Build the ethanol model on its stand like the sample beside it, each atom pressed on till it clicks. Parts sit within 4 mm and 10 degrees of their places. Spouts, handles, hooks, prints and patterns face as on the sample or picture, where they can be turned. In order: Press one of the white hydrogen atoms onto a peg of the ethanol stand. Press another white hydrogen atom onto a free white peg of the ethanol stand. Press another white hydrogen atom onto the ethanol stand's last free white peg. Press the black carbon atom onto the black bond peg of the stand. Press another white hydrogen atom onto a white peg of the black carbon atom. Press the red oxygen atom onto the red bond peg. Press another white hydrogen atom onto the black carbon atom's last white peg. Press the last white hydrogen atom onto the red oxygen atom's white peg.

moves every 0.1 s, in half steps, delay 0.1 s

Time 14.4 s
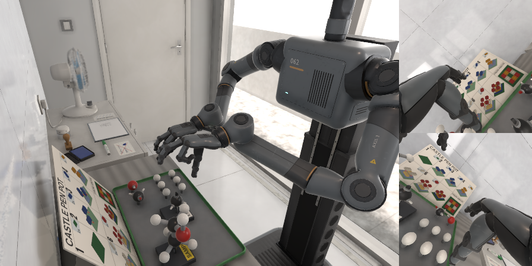C529 R472634458458588479422453459096t517487622i529606623m506607625r487540567e537584563 L484614404452582469580555523096t517513622i529394623m506393625r487460567e598605372

L513528516519488494500e496502506
L511520511514490497500e497502503
L507512506508494499500e496500502
L503506503504498498500
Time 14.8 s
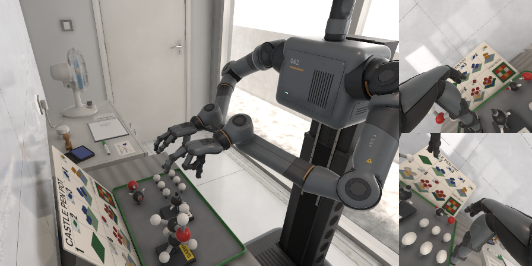C529 R472634458458588479422453459096t517487622i529606623m506607625r487540567e537584563 L487621408458588478579548539096t517513622i529394623m506393625r487460567e597605373

hold
hold
R504504498503502501500t500501500i500499500m500499500 L497500499501496497500t500499500i500501500m500501500
R506510500507506501500t500506502i499494501m500493500 L495502498503490497500t500494502i499506501m500507500
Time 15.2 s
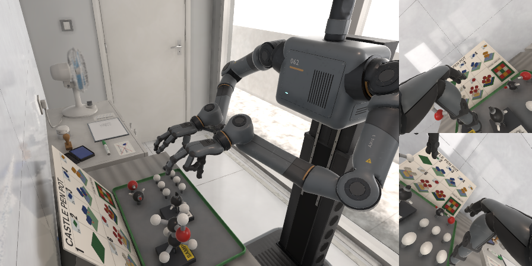C529 R472634458458588479422453459096t517487622i529606623m506607625r487540567e537584563 L487622408458588479579547540096t517513622i529394623m506393625r487460567e596605373

R510526498515510505500t500512502i499489501m500488500 L492506497502482495500t500488502i499511501m500512500
R514542497522512506500t500514502i499486501m500488500 L491512493503476490500t500486502i499514501m500512500
R515544494525512507500t500511500i499488500m500488500 L488514492504472488500t500489500i499512500m500512500
R515540494527514508500t500509499i499488500m500488500 L485518491502472488500t500491499i499512500m500512500
